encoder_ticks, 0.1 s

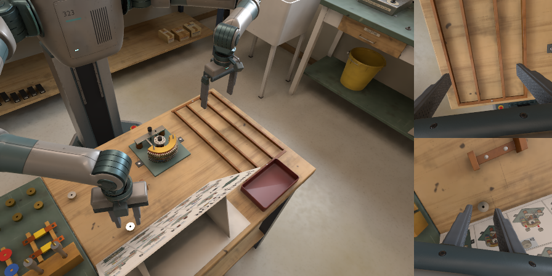R joints 88 33 -94 78 -91 84 -106, 714 -235 55, 1 0 -100, 50 87 0, 42. L joints 90 55 -89 120 -90 91 65, 520 281 112, 0 0 -100, 0 -100 0, 128. Torso joints 650. Base. Camera 1067 -339 821, -44 48 -76, 66 75 9
3049,2427,976,2932,1015,3004,848,42,3073,2674,1038,3412,1028,3083,2788,128,650,0,0,2048

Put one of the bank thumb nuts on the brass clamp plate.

3045,2427,975,2932,1012,2999,847,42,3074,2674,1038,3412,1028,3083,2788,128,649,0,0,2048
